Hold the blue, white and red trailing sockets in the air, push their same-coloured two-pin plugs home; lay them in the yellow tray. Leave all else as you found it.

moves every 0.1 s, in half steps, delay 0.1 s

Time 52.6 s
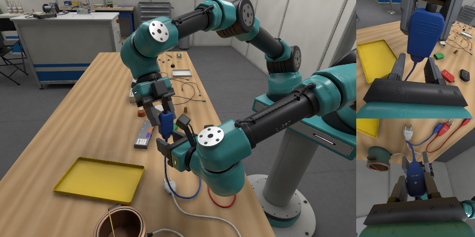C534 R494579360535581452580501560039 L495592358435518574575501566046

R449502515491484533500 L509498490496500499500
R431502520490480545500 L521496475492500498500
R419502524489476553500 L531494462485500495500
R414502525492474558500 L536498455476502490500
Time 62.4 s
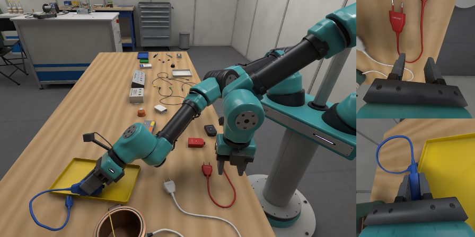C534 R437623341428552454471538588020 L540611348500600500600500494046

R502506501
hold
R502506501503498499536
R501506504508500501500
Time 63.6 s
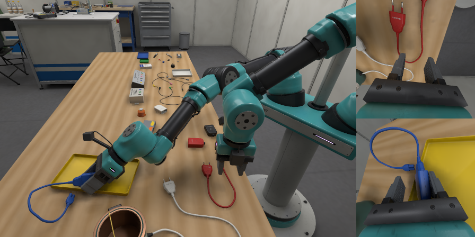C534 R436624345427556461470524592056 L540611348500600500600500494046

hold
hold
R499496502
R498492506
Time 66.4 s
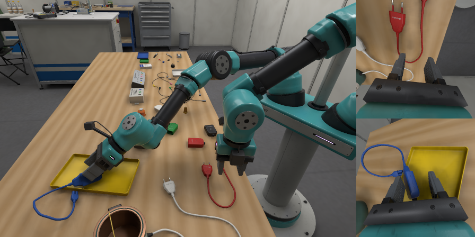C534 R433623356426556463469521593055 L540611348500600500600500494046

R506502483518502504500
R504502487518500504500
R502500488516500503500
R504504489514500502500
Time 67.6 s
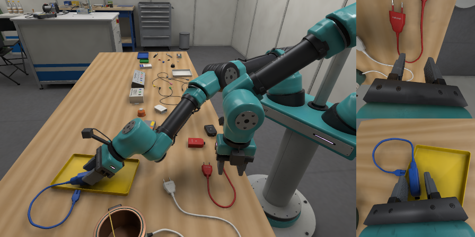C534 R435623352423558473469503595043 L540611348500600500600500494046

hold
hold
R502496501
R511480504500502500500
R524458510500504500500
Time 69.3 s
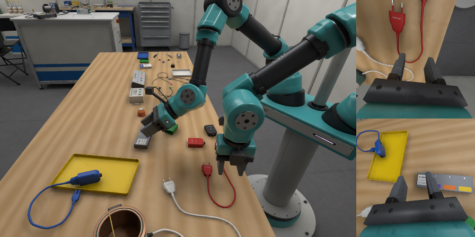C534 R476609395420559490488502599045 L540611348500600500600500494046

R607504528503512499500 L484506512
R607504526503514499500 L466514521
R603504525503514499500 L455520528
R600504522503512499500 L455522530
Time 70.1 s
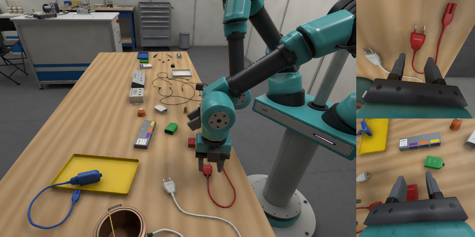C534 R515610406419559502503501600045 L527617357500600500600500494046

hold
hold
L501520498
L503540497
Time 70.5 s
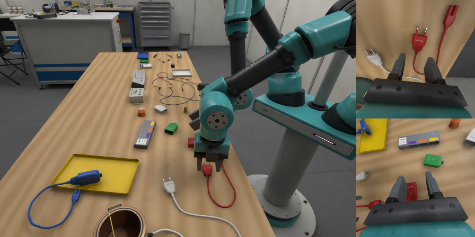C534 R516610406419559503504500600045 L527618357500600500600500494046

L503548497
L503544499
L503538499
L503528499
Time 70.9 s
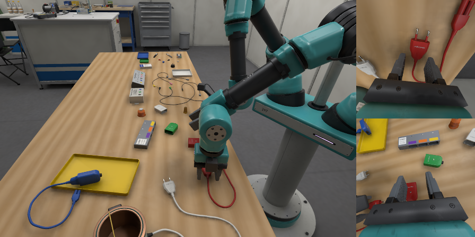C534 R516610406419559503504500600045 L527627356500600500600500494046

L501516498
L500504500
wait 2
R500500500502500501515 L500504500500500500460
L500504500500500500460
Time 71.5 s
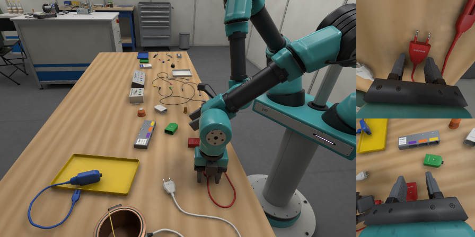C534 R516610406419559503504500600045 L527630356500600500600500494046

R500500500500500500500 L500504500501500498460
L500504500
hold
hold
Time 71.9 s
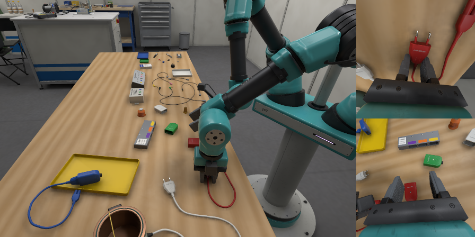C534 R516610406419559503504500600060 L527630356500600500600500494026

R500502494 L502490501505496504500
R503506484 L501466503514492509500
R507508477 L499446502524488516500
R506510475 L502442501537482522500
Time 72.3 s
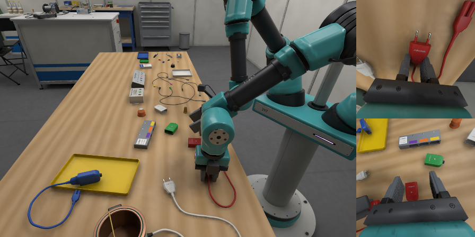C534 R517611404419559503504500600060 L527625357495600507600505499026

R506510475 L506450500548478526500
R505508477 L509462499555476526500
R503504484 L509472497559474525500
R502504494 L510476495561476526500
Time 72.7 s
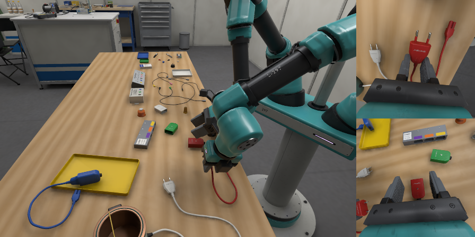C534 R518612399419559503504500600060 L529616357476591534597520517026

L510476495562480524500
L513478494563482520500
L514478494565484519500
L515474492567486520500
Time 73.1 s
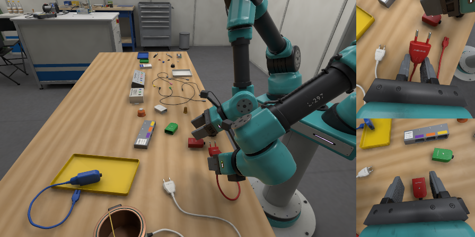C534 R518613398419559503504500600060 L531611356454562563588522542026

L514474490563490518500
L514478488560492515500
L514482490555496513500
L511484491545498510500
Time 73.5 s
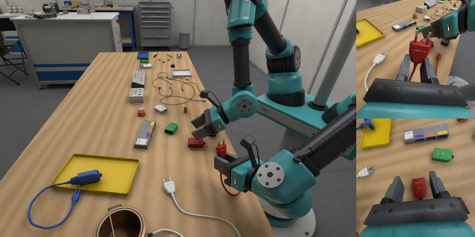C534 R518613398419559503504500600060 L534606354442522579582509557026

L508490496529500507500
L504496499513500504500
hold
L501500498
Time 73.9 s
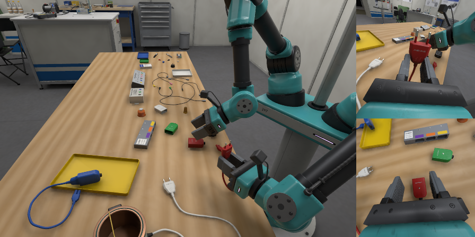C534 R518613398419559503504500600060 L536604353441500581581501559026

hold
L500500500
hold
hold
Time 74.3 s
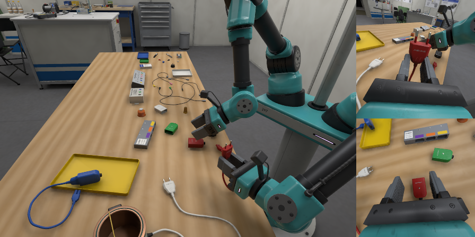C534 R518613398419559503504500600060 L536604353441500581581501559026

hold
hold
hold
hold
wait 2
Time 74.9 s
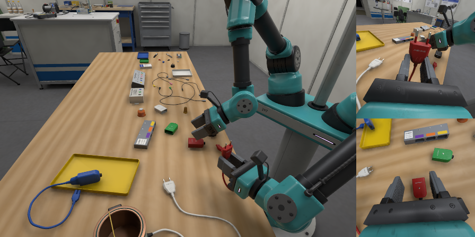C534 R518613398419559503504500600060 L536604353441500581581501559026

R502520501
R502540501
R502548501
R501548503
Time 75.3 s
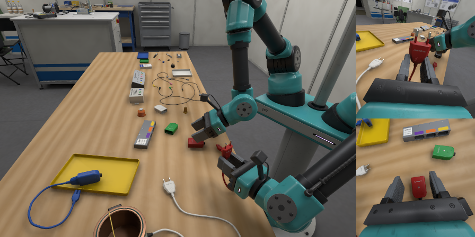C534 R518617398419559503504500600060 L536604353441500581581501559026

R501540503
R502530501
R500516500
R500506500
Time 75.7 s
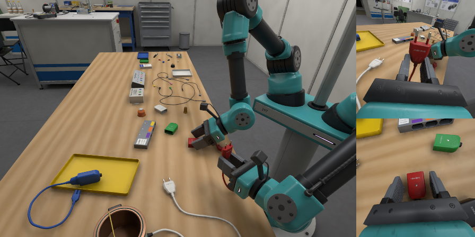C534 R519626398419559503504500600060 L536604353441500581581501559026

hold
hold
R500500500500500500460
R500500500500500500460
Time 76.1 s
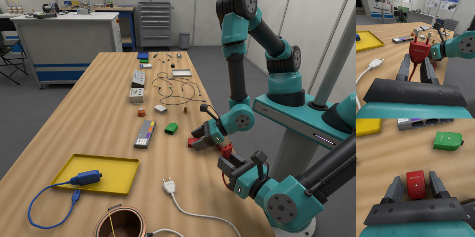C534 R519627398419559503504500600060 L536604353441500581581501559026

R500500500500500500460
R500500500500500500460
R500500500500500500460
hold
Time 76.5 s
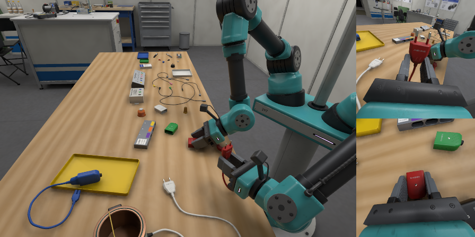C534 R519627398419559503504500600040 L536604353441500581581501559026

R500486500497500495500
R501460498493502489500
R504436495488504479500
R507420485481506467500
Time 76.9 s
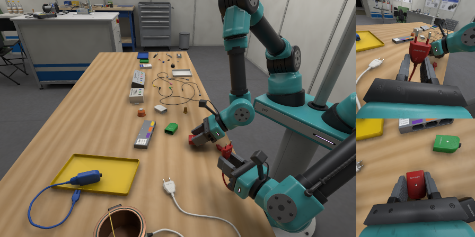C534 R519621398423563502505503600039 L536604353441500581581501559026

R508422475477510459500
R510434468477514455500
R512446464477516455500
R510456463477518459500
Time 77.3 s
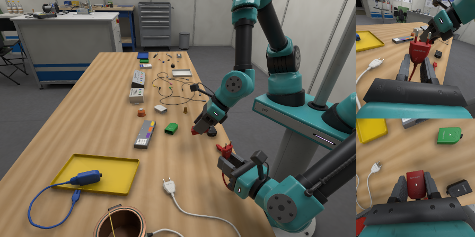C534 R521604392449586494519518597039 L536604353441500581581501559026

R509466465480518464500
R509468467483516467500
R508468469486518466500
R510468468484520465500
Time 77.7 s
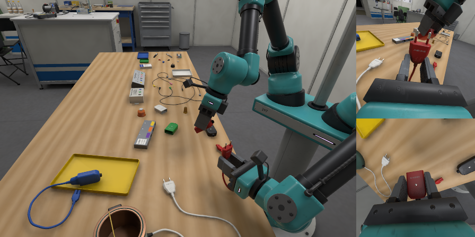C534 R523597384473595486537523590039 L536604353441500581581501559026

R511468466484520465500
R512464464483520463500
R513460458482524458500
R513456454481526456500
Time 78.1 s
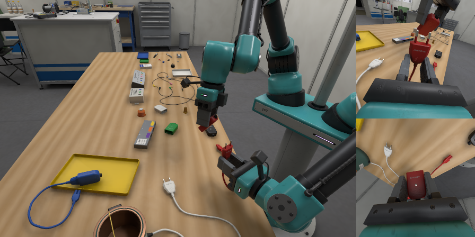C534 R526589376497597476558522579039 L536604353441500581581501559026

R515452448477526453500
R518452443478524451500
R525462437481520454500
R532476435484516459500
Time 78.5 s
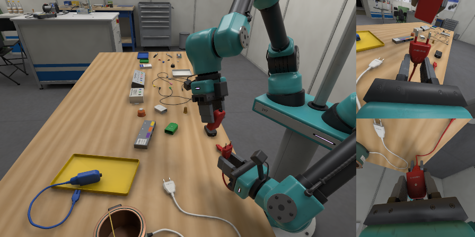C534 R529579365521590461575511565039 L536604353441500581581501559026

R535496444489512469500
R531506457494508479500
R516506478
R504502495
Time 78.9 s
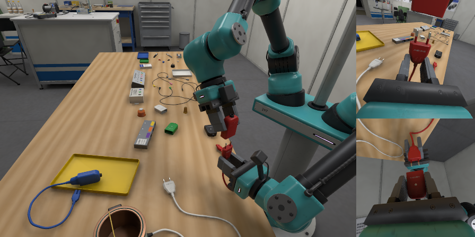C534 R536578353534581453581500559039 L536604353441500581581501559026

hold
hold
L497490501502500501500
L497480501
L497478501
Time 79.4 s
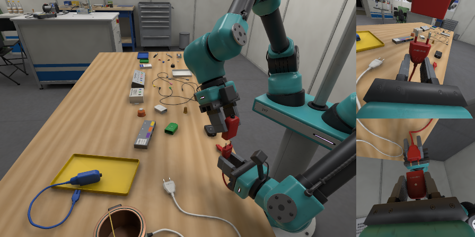C534 R536578353534581453581500559039 L536602353441499581581500559026

L497478501501500503500
L497476501
L498474499
L500478500
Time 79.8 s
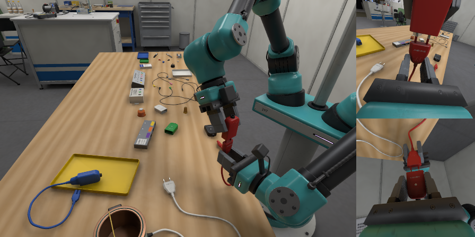C534 R536578353534581453581500559039 L535598353441498581581501559026

L500484500
L500486500
L500488500
hold
